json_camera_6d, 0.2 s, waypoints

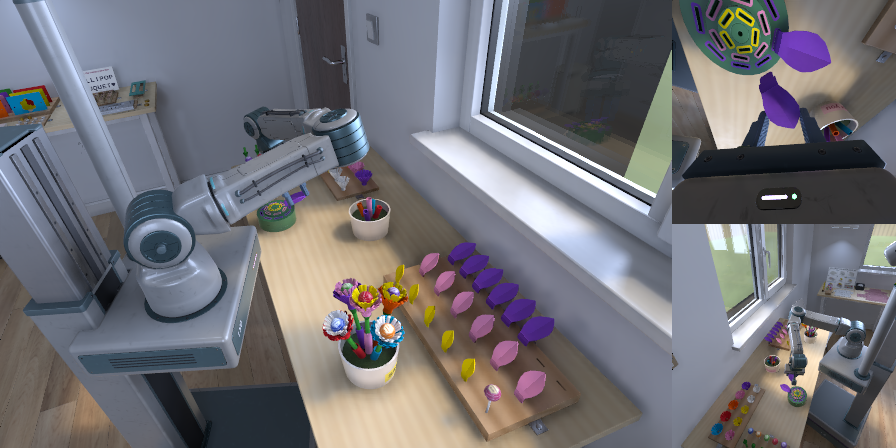R -109 -78 1168, 41 84 35, 76 -53 39, 44. Base. Camera 704, -9 -80 -59
{"arm": {"position": [-0.109, -0.078, 1.168], "rotation": [-0.511, -0.104, 0.853, 0.756, -0.526, 0.389], "gripper": 0.044}, "base": [0.000, 0.000, 0.000]}

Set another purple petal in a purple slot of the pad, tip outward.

{"arm": {"position": [-0.107, -0.075, 1.171], "rotation": [-0.514, -0.104, 0.851, 0.753, -0.530, 0.390], "gripper": 0.044}, "base": [0.000, 0.000, 0.000]}
